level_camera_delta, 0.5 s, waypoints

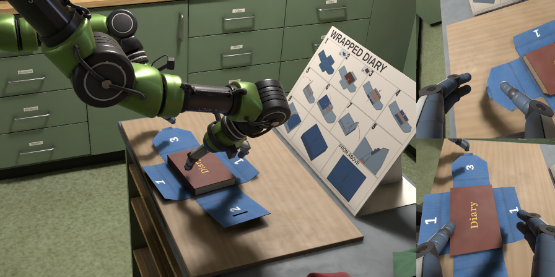R 35 728 1103, -14 82 56, 91 -11 40, 108, tips 0 -63 146, 12 62 147, -12 62 147. L -73 713 1293, 53 83 16, 3 17 -99, 50, tips 0 34 145, 12 -33 146, -12 -33 146. Base. Camera 799, 1 52 85, 100 -3 0

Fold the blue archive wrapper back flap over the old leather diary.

R473477475500535495458t500522500i500477500m500479500 L499499499500500500500t500500499i500500500m500500500 B500500500
